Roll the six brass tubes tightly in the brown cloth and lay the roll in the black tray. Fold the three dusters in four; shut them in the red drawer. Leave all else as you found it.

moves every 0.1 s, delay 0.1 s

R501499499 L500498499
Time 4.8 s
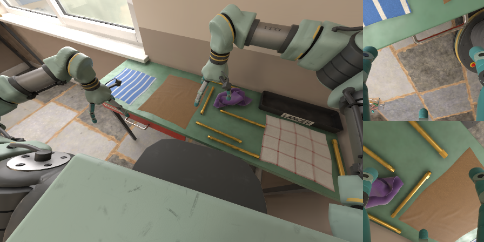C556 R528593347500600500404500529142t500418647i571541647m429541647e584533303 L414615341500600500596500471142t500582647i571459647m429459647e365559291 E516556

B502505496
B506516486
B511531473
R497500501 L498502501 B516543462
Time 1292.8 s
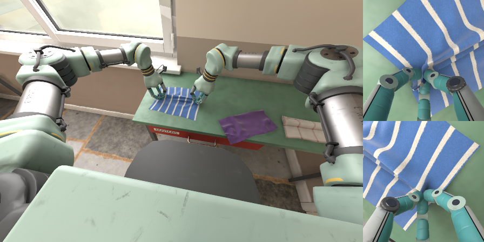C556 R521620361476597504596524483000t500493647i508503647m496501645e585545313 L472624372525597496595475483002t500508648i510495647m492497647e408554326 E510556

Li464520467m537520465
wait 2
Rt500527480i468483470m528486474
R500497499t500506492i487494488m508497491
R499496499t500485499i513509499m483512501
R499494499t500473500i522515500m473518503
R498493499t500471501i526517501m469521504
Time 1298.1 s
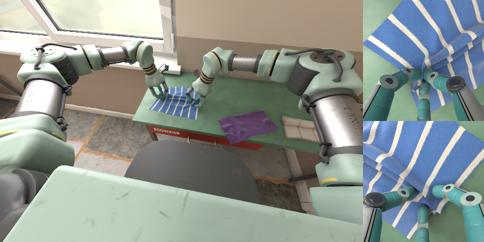C556 R519624362477597504596524483031t500478646i522511646m478511646e583547314 L475622371524597495595475483002t500508648i510495647m492497647e409553326 E510556

R503501498t500505500i496499500m504499500 L502498499
R503501498t500505500i496499500m504499500
R503501498t500505500i496499500
R503501497t500505500i496499501m503499501 L502499498
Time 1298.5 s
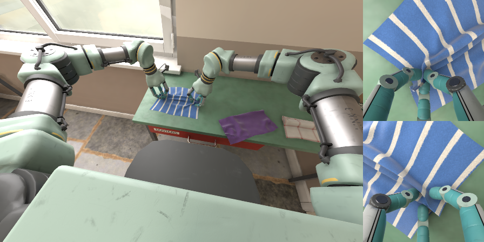C556 R519624362477597504596524483020t500484647i517509646m483509646e583547313 L475622371524597495595475483002t500508648i510495647m492497647e410553326 E510556

Rt500505500i497499501m503499501
R503501498t500505500i497499501m503499501
R503501498t500505500i496498500m504499500 L502499499
Rt500505500i496498500m504498500 L502498499
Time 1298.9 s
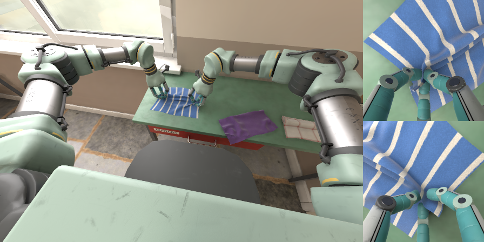C556 R520624362477597504596524483010t500490647i513506646m487507646e584547313 L475622371524597495595475483002t500508648i510495647m492497647e410553326 E510556

R503501498t500505500i496498500m504498500 L502498499
R503501498t500506499i496498500m504499500
Rt500505499i495498500m504498500 L502498499
R503502498t500502499i499501500m505498500
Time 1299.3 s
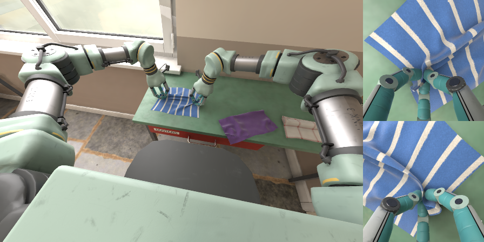C556 R520624362476597504596524483005t500492648i511505647m490505647e585547313 L476622371524597495595475483002t500508648i510495647m492497647e410553327 E510556

Rt500502498
Rm506497499 L501499499
Rt500511495i490496495m509496495
Rt500522488i476488485m522488484
Rt500532479i465482471m533482470
Rt500533475i463480466m536480465
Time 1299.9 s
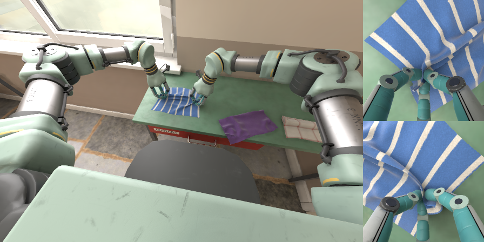C556 R521624362476597504596524483003t500492648i510505647m492504647e585547313 L476622371524597495595475483002t500508648i510495647m492497647e410553327 E510556

Rt500533476m535480466
Ri464480467
hold
hold
hold
hold
hold
hold
Rm535481467
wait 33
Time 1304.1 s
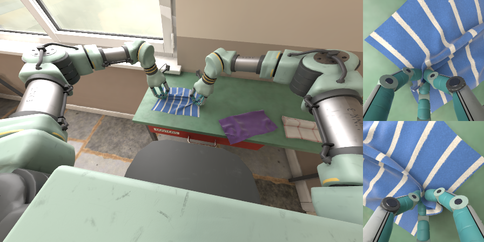C556 R521624362476597504596524483002t500492648i510505646m493504646e585548313 L476622371524597495595475483002t500508648i510495647m492497647e410553327 E510556

R501500498 L500497499
R502494498 L499492499
R502486498 L498484499
R502473498 L498472498
R501461498 L497462497
R501454496499500500500 L497455496499500501500
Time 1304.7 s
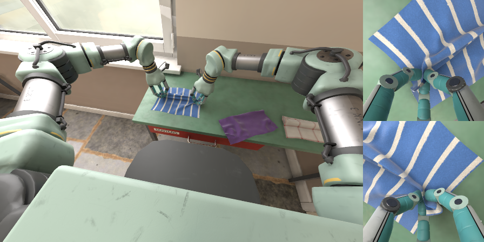C556 R519618363477597504595524482002t500492648i510505646m493504646e583542314 L474616373524597495595475482002t500508648i510495647m492497647e407548329 E510556

R501452495498500499500 L497454495498500501500
R500453493497499498500 L498455493497501501500
R499454492497499498500 L498457490497501501500
R498459486496499498500 L497463483496501501500
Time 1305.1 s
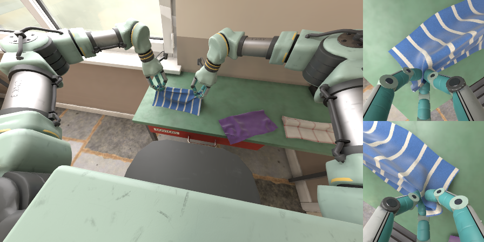C556 R521607361477597503596523483002t500492648i510505646m493504646e585537312 L475605370524597494596476483002t500508648i510495647m492497647e409543325 E510556

R497465479495499499500 L496469476496501501500
R496473470494499499500 L495477468494501501500
R495480464493499499500 L494483462494502501500
R493485459493499499500e504486494 L493487458493502502500
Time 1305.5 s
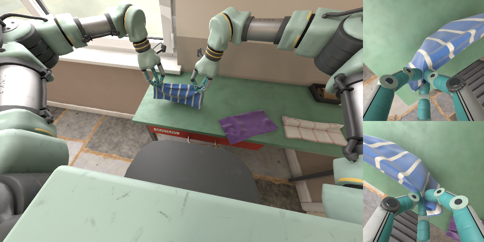C556 R518593357479598498596521482002t500492648i510505646m493504646e583526311 L472592366523597489595475482002t500508648i510495647m492497647e404534326 E510556

R493489455492499499500 L492490456493502502500
R492491454492499499500 L492492455493502502500
R493494453492499499500 L492495455493502501500
R492498454493499500500 L492499454493502501500
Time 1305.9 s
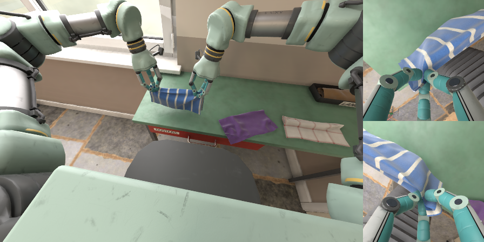C556 R518592342480597490597518483002t500492648i510505646m493504646e587524308 L471591351521596482595476483002t500508648i510495647m492497647e401535320 E510556

R493502454493499500500 L492503455493501501500
R492505454494499500500 L492506454494501501500
R492507454494499499500 L492508455494501502500
R493510455494499499500 L493510456495501501500
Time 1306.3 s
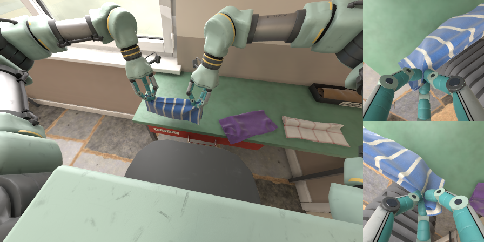C556 R515592328481597483597516483002t500492648i510505646m493504646e589524307 L469592337520595476595475483002t500508648i510495647m492497647e396537316 E510556

R493513458494499499500 L493513459495501501500e488508492
R495520464 L495519466496501501500
R496526471496499500500 L496526472
R497534479 L497534480498501501500
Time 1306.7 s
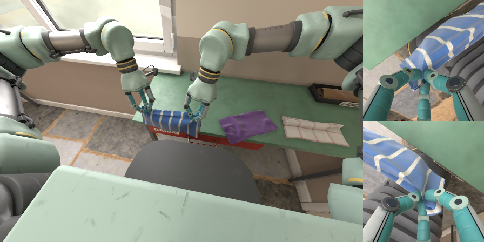C556 R513596315482596477597514483002t500492648i510505646m493504646e589526308 L467596324519594471595475483002t500508648i510495647m492497647e391539313 E510556

R498539485 L498538486
R499537490 L499537491
R500531493 L499530494
R501520495 L500519496
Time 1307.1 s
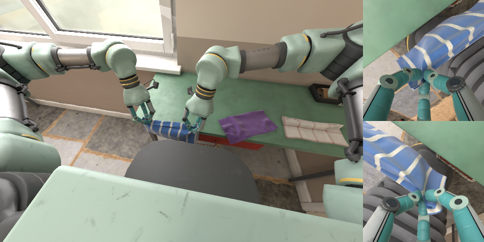C556 R512607310482595475598514483002t500492648i510505646m493504646e589533310 L466607319518593469596476483002t500508648i510495647m492497647e390545313 E510556

L500509497
hold
hold
hold
